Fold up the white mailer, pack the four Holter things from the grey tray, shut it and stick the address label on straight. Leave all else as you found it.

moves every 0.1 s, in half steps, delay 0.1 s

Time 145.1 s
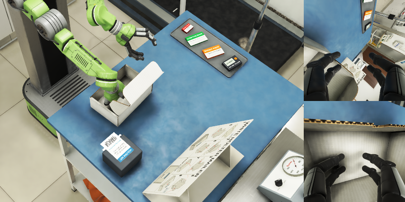C557 R493886495519595524558470575048t518464647i518528647m482528647r482464647e424808529 L522842532581556484558428538069t519543646i518457647m482458647r482543647e459832613

R469400510t500530495i500478493m500478493r500540491 L579528575475440532500
R460396508500500500500t500536490i500467486m500467486r500550483 L588528580475440532500
R445412487495500498500t500496500i500509502m500509502r500493500 L593532582475440532500
R424440457491500495500t500488503r500482505 L594532579475442532500
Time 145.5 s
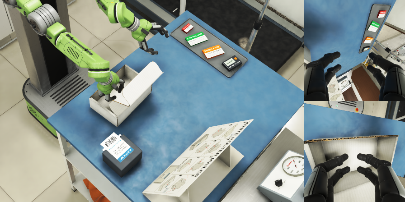C557 R486869495520595524560469574008t518484643i518509640m482508641r482489641e417804533 L536848547569572505548449571069t519543646i518457647m482458647r482543647e465831611

R402460432488500494500t500490505i500518508m500516507r500485507 L595536576475442532500
R394466420486500494500t500496501i500510502m500510502r500493502e453508500 L594534574475442532500
R394466420486500494500e459512498 L592532575476444529500
R396464424484500494500e464508495 L591532578476444529500
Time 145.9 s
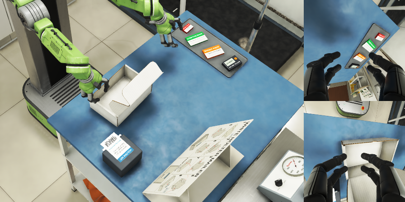C557 R469859483525596516559472576034t518475647i518524647m482524647r482474647e407803535 L555856564546588515522473594069t519543646i518457647m482458647r482543647e477827608

R395458426482502495500r500499500e468508493 L592534580476442529500
R394452429480504496500 L591536578475444530500
R395450431480504496500 L583544571477448527500
R398446432480504496500 L568554558480456523500
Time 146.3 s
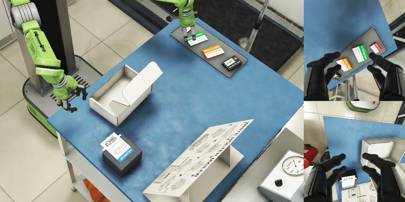C557 R448851467530595504558478578040t518472646i518528647m482528647r482472647e400805534 L573863579520597512486490599069t519543646i518457647m482458647r482543647e496820609

R399448434481506498500 L551562546484464517500
R402450436481506498500 L541562538485470514500
R423460451484504499500 L529550528489476510500
R453476472 L517530516494486505500
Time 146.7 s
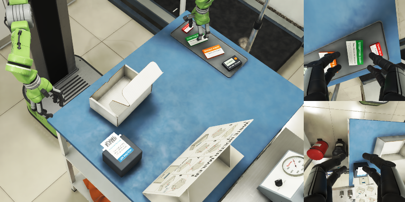C557 R429841453532594491561487578040t518472646i518528647m482528647r482472647e394803532 L585875589503600503460498592069t519543646i518457647m482458647r482543647e510813613

R479490488496502500500 L507514505
Re500510496 Le502498499
R498500501498500501500 L498500501
hold
